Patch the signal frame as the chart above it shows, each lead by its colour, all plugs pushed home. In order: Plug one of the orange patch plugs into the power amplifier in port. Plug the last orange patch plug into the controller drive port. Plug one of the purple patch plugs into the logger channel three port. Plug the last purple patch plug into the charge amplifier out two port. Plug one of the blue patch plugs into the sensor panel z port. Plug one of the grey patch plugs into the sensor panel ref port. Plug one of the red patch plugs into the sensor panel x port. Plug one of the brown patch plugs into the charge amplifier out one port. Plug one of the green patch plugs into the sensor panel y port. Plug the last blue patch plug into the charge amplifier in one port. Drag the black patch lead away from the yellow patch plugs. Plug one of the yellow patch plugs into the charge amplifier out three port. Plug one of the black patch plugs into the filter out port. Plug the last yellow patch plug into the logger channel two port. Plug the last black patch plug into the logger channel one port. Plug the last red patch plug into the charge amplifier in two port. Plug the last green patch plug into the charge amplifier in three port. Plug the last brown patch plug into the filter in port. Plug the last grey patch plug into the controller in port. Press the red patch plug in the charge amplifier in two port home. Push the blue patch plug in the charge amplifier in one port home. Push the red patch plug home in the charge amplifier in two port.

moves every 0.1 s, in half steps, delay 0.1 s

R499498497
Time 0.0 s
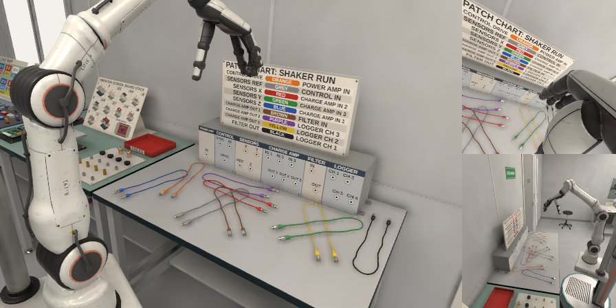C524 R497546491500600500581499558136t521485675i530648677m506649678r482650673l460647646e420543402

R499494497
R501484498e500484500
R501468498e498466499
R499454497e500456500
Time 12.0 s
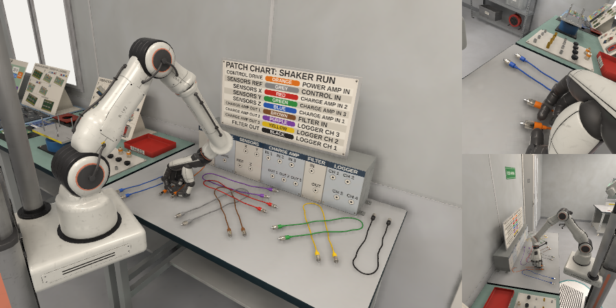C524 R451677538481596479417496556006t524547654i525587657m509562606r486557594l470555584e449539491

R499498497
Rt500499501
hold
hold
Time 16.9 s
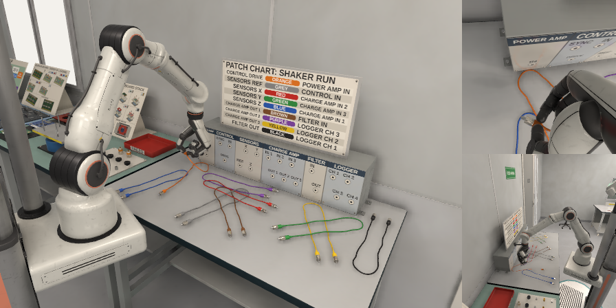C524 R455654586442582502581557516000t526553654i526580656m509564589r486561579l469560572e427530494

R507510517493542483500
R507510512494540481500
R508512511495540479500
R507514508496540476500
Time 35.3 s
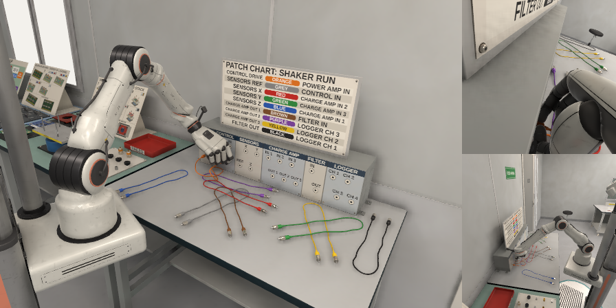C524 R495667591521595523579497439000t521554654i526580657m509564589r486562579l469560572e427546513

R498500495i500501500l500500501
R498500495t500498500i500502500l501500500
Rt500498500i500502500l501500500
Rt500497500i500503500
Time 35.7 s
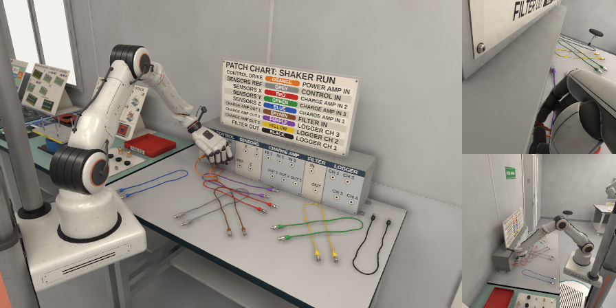C524 R494667591521595523579497439001t522551654i526583657m509564589r486562579l469560572e427546513

Rt501494500i499505500m500498506r500498505l501498504
Rt502496500m500499508
Rm500499508r500497510l501497508
Rm499500509r500499506l500499505
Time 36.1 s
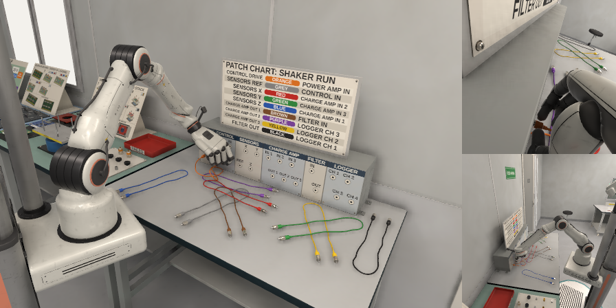C524 R494667590521595523579497439007t523547654i525587657m509563596r486559585l469557577e427546513

Rt501500501m500500503r500501505l500499503
R497496496i500499500m500500503r500500503l500500502
R494494490t501500500m500500503r500500503l501500502
R490488484l501500502
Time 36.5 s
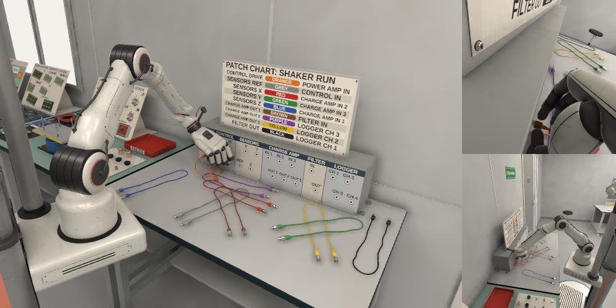C524 R494667590521595523579497439007t524547655i525587657m509562601r486559591l469556581e426545512

R486472478m500500503r500499502l501500502
R487458471t500497500i500502500m500500502l500500502
R508454457498498504500t500491500i499508499m500500502l500500502
R536458442496498507500t499486500i498513499r500499501l500499502
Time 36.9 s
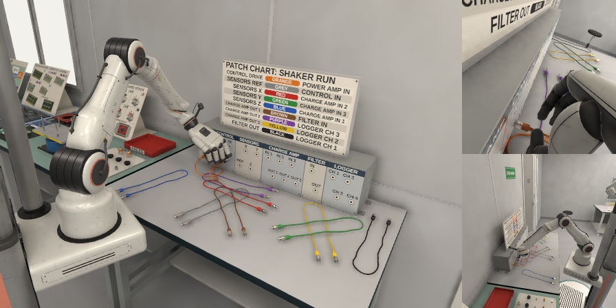C524 R492659584520595523580498440011t524543655i525590657m509562605r486558593l469556583e425538506

R561464423496496509500i498512500r500499501l501499501
R574474409496492509500t499493501i499507500
R581484400496488507500t500498500
R579492399496486507500t500499500
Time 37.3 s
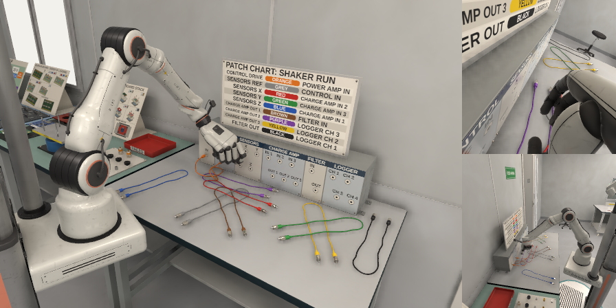C524 R505654568513597521583501444028t523532655i523601656m509562605r486557594l470555584e428532496

R577496400497480505500
R575498399498474504500
R572502395496466503500
R568504398496458500500
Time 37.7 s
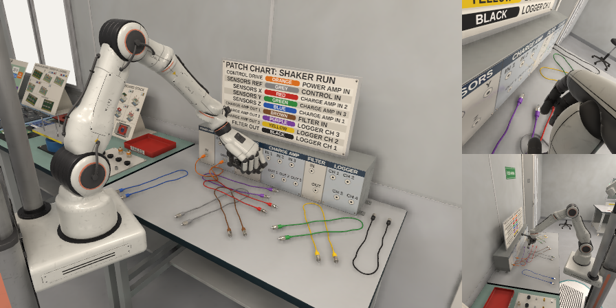C524 R524654543503598521593505464029t523532655i523602656m509562605r486557594l470555584e434525479

R560510405496452496500
R547514418496452494500
R533524429498450495500
R520528441500450496500
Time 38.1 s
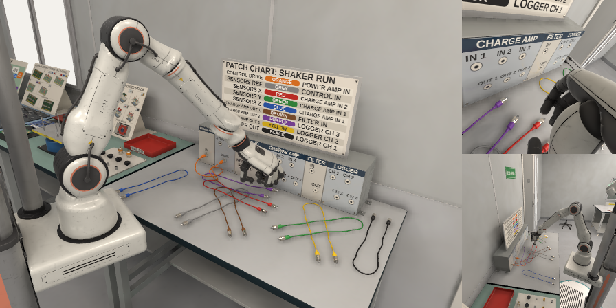C524 R534658525498598519600502501029t523532655i523602656m509562605r486557594l470555584e438524469

R511528452502456496500
R505520462502466496500
R503508479502480496500
hold
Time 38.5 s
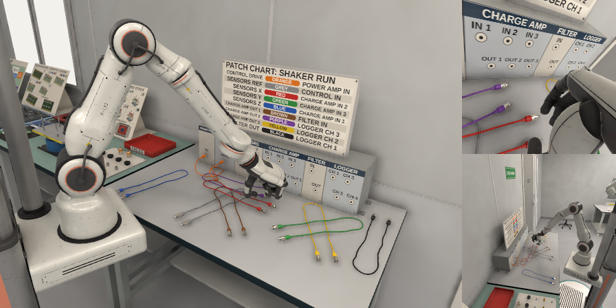C524 R536663517495598519596499527029t523532655i523602656m509562605r486557594l470555584e443525464

hold
hold
hold
R500506509506504501500
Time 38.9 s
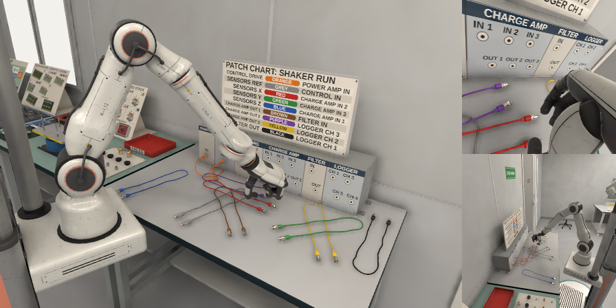C524 R536663517496598519596499527029t523532655i523602656m509562605r486557594l470555584e443525464

R501514516511506501500
R502518519513506502500
R504514520513508500500
R504516520513508500500
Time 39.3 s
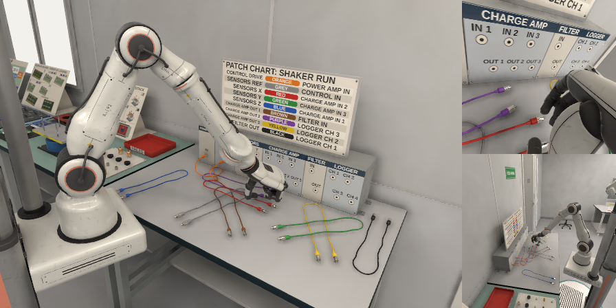C524 R537666521495596527597498523029t523532655i523602656m509562605r486557594l470555584e446527466

R504516520512508499500
R503524517511506501500
R503536513509504500500
R501540507
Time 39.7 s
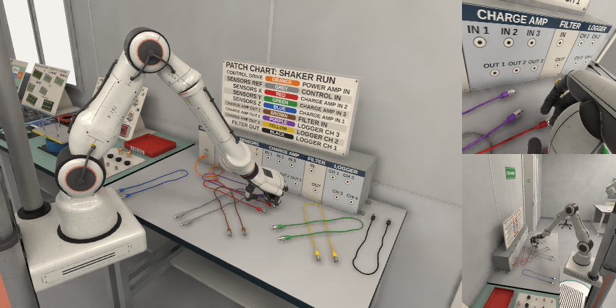C524 R538672526497593535599497517029t523532655i523602656m509562605r486557594l470555584e452531469

R499532502503502499500
R498518499
R497510496
R498506499
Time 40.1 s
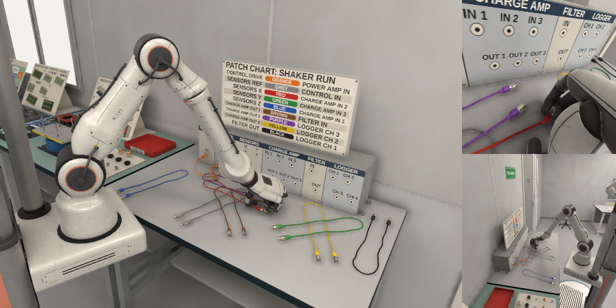C524 R538677527497593537599497516028t524532654i523602656m509562605r486557594l470555584e456534470

Rt499500501
hold
Rt498500502
hold
R496502496
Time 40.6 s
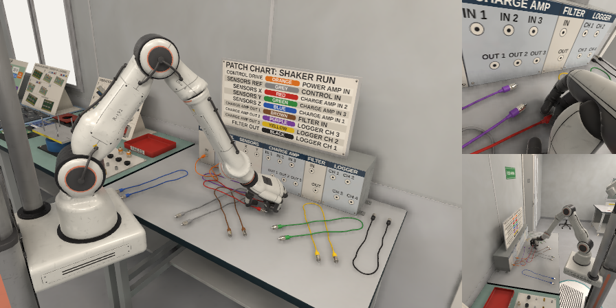C524 R538677527497593536599497516029t524532654i523602656m509562605r486557594l470555584e456534470

R493500492501498498500
R487498485501496498500
R480498477500494500500
R475500470500494500500t498498501
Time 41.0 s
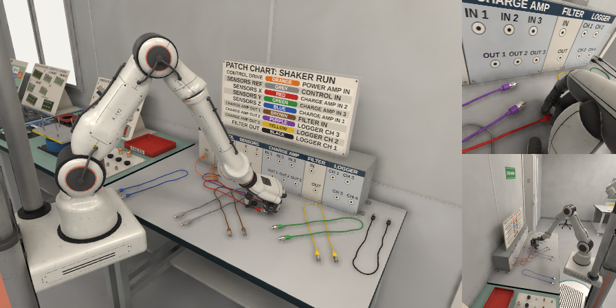C524 R536676525497593536598496518027t523533655i523602656m509562605r486557594l470555584e455533470

R473502464500492500500t498498501
R471500463500492500500t498497501
R470500465500492500500
R474502471502494501500
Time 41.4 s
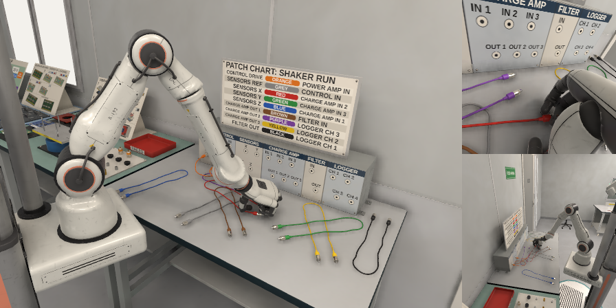C524 R531676518495593536597496523028t522532655i523602656m509562605r486557594l470555584e453531466

R481502475502494501500
R486502484t500498500
hold
R495502497
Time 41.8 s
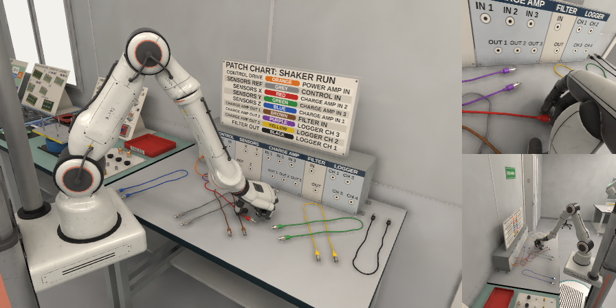C524 R527676514494593537596496526029t522532655i523602656m509562605r486557594l470555584e452530463

Rt500498500
hold
hold
Rt500499500
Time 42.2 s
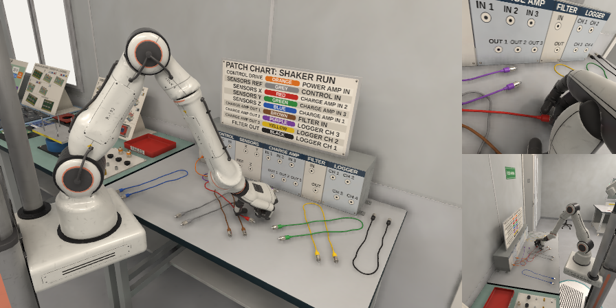C524 R527677514494593537596496526029t523531654i523602656m509562605r486557594l470555584e452530463

hold
Rt500500501
R502492501
R504480504t500501500i500499500
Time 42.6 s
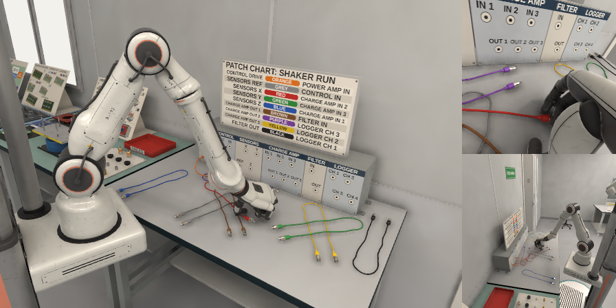C524 R527676514493593537596497526029t523531655i523602656m509562605r486557594l470555584e452530462

R506466505t501507500i501493500
R506456505t502512499i502488500
R508460511499512506500t501513500i501488500
R513470518497528514500t500502499i500498499
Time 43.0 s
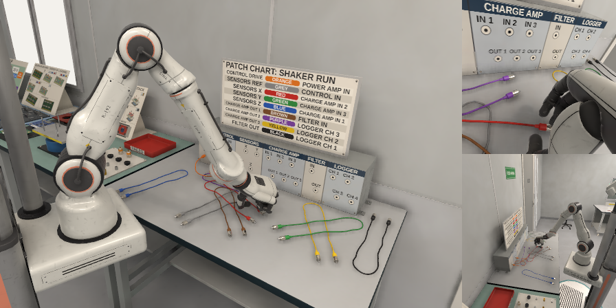C524 R529669515493593537597497525016t524540655i525593656m509562605r486557594l470555584e448527462

R520474523497542519500t500494500i499500500
R520472528499550520500t500498500i500497500
R514474525498548517500t500502501i500496501
R511478519497540510500t500506500i500496500
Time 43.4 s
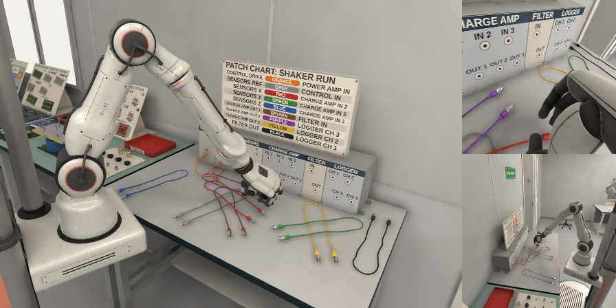C524 R532664521492592539599511493015t524539655i525590657m509562605r486557594l470555584e443525465

R510480516497534505500t500503499i500498499
R510482516498532504500t501509497i502491496m500500497r500501497l500501498
R507480521499540506500t500501500i500499500m499500500r500500501l500500501
R506478528497552505500t500502500i500497500r499500500l501500500
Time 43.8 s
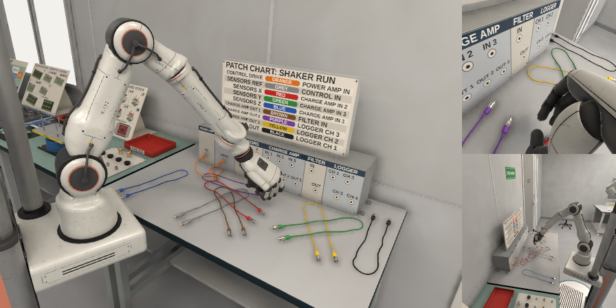C524 R535660525499592539591518462003t525548653i526583655m509562603r486557592l470556583e440525470

R504482533496560503500t500499502i499504502m500500502r500500502l500500501
R499492538496562500500t500500501
R496506540493560496500
R490518542490558493500
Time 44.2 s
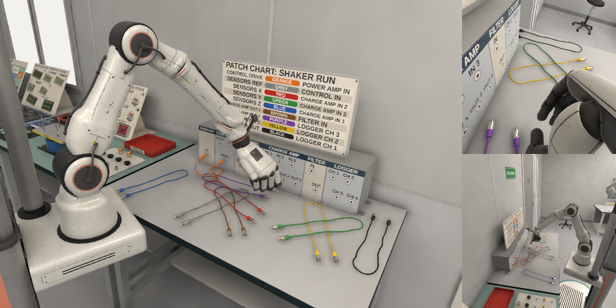C524 R537658532515593533564516425006t525546655i525586656m509562605r486557594l469556584e441529480

R485530544485554490500
R479534543481548488500
R474534539481540488500
R472532533485532490500
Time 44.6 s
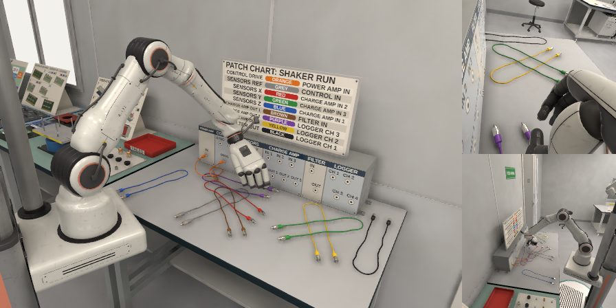C524 R534664540532594512533501405006t525546655i525587656m509562605r486557594l469556584e446542498

R480522522490520493500
R492510507
hold
hold
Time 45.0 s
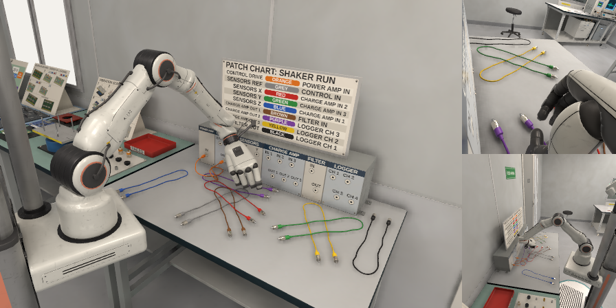C524 R531667543536593505524496403006t525546655i525587656m509562605r486557594l469556584e447548504

hold
hold
R517516484t500498500i500502500
R533532474500498500500
R529540477
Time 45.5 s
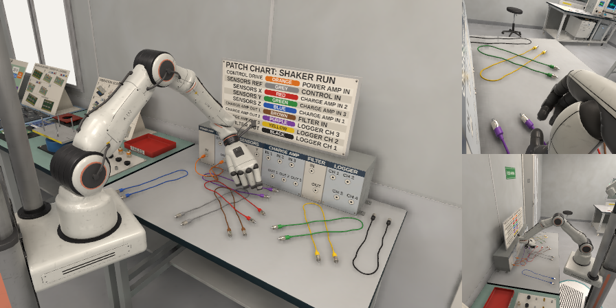C524 R534670541536593505524496403008t525546655i525588656m509562605r486557594l469556584e450549504

R512532488
R503526495
R499520497
R499512497
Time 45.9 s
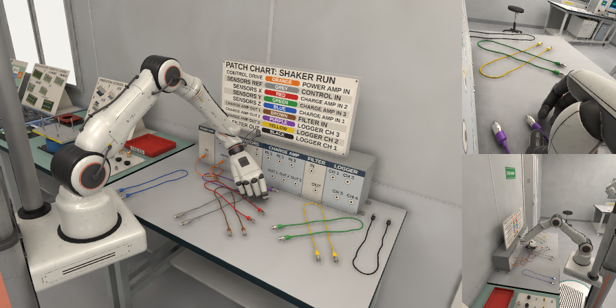C524 R537676539536593505525496403009t525545655i525589657m509562605r486557594l469556584e452552505

R499506497
hold
hold
R499502497t499500501
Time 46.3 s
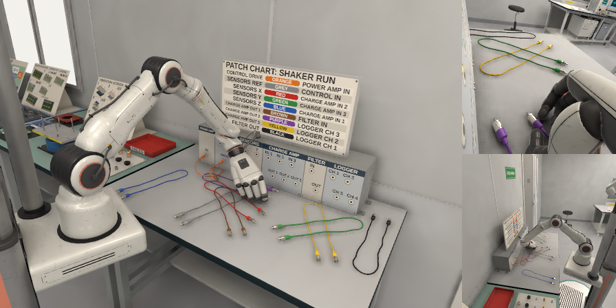C524 R537678539536593506525497403008t525545654i525589657m509562605r486557594l469556584e452553505

R499500497t500503500i500497499m500500499r500500499l501500499
Rt500508498i501492497m500500496r500500496l501500497
Rt501514495i502487494m500499495l501501496
Rt501515493i502486493m500500495r500500496
Rt501507497i501493497m500500495r500500496l501501496
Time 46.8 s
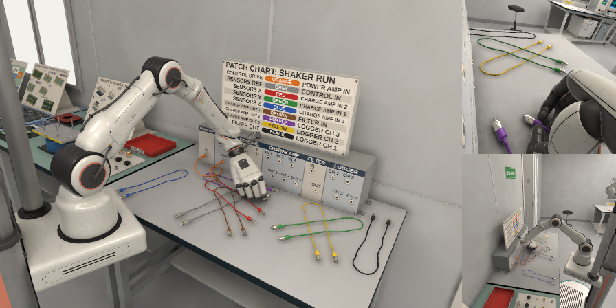C524 R537678539536593506525496403000t525553652i526582654m509561600r486557590l470557581e452553506

R499494497t501507498m500500495r500500496
R499490497t501507498i501493498m500500496r500500496l500501497
R499484497t501508497i501492497m500500496r499501496l500501497
R504478493t501509496i502491497m500500496r499501496l500501497
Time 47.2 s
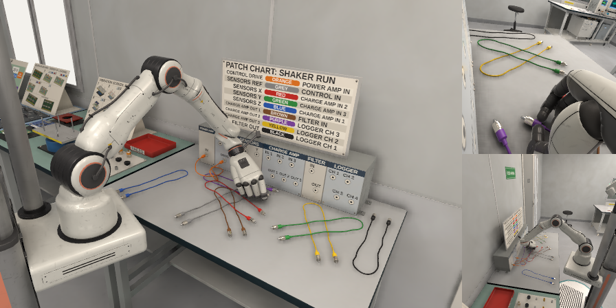C524 R537676539536593506525496403000t525553653i526581655m509561595r486558585l470558577e451552505

R520462472t501510496m500500496r500501496l500501497
R542444447501500498500i502491496m500501497r500501497l500501497
R558430428499496497500t501509497i501492497m500502498r500501497
R569424418498488499500t501510495i501490495m500502498r499502498l500501498
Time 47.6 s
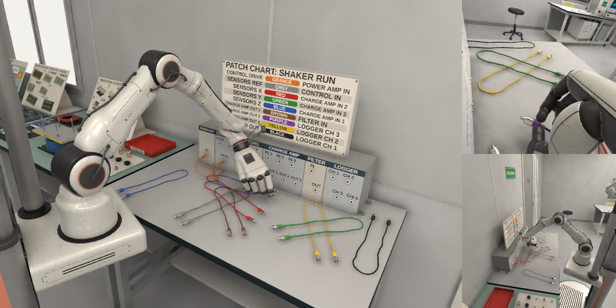C524 R545665529536593506526496404000t525553654i526581656m509562590r486559581l469559573e452545497

R586434416499478502500t501508496i501492496m500502498
R598454419501470503500t502510495i502490495r499502499
R610476427501460503500t502512494i502489494r500502499
R612496437502452501500t502514493i502487493
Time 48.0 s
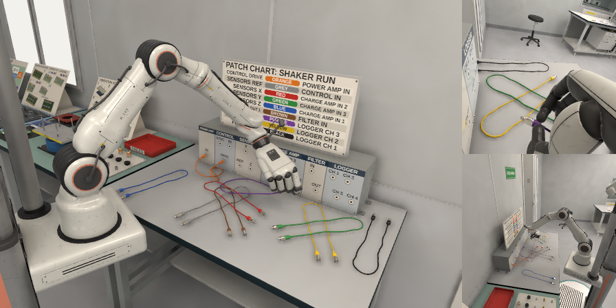C524 R566655513531594514548498412000t525553654i526581656m509564588r485561579l469560572e455538483

R602520452505450498500t502515492i502486492
R589540464506452496500
R580550475504458493500
R568546485502466492500
